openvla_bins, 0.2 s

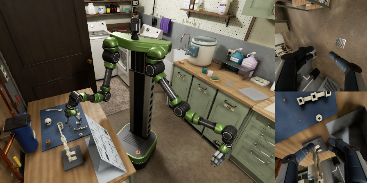R -491 271 1237, 20 96 22, 97 -22 8, 35, tips 0 -27 146, 12 26 147, -12 26 147. L 518 478 1044, -48 88 7, 72 34 61, 40, tips 0 29 146, 12 -28 147, -12 -28 147. Base. Camera 1069, 2 -83 -55

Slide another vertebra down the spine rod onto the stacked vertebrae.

130 146 158 128 131 130 71 128 128 128 128 128 128 128 128 128 128 128 128 128 128 128 81 128 128 128 128 128 128 128 128 128 128 128 128
